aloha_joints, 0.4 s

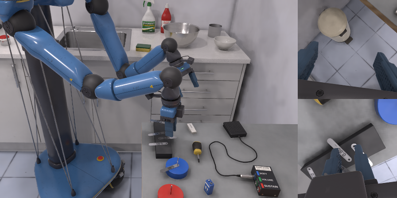R joints -12 50 65 2 -111 2, 687 -82 935, 6 5 -100, 19 -98 -4, 26. L joints 1 21 114 0 -104 155, 612 227 946, 52 1 -85, -34 -92 -22, 94. Torso joints 596. Camera 1013 -788 1545, -44 73 -52, 84 54 4
[0.022, 0.373, 1.996, 0.003, -1.817, 2.711, 1.00, -0.205, 0.876, 1.137, 0.037, -1.941, 0.033, 0.27, 0.596]

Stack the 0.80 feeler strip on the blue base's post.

[0.022, 0.373, 1.996, 0.004, -1.817, 2.711, 1.00, -0.238, 0.864, 1.143, 0.042, -1.936, -0.254, 0.27, 0.596]
